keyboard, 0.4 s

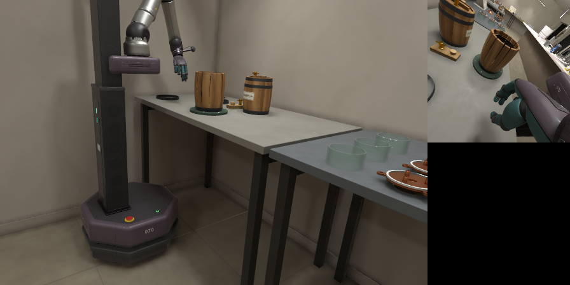R -172 129 1666, 7 100 1, 31 -1 -95, 21, tips 15 29 124, 23 65 125, 6 66 125, -10 41 65, -21 40 59. Base. Camera 1073, 2 29 96, 100 -6 0

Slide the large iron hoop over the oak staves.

> a55 f58 w70 k1 q14 j3 z3 thumb 1 0 0 index 0 0 -1 ring 0 1 1
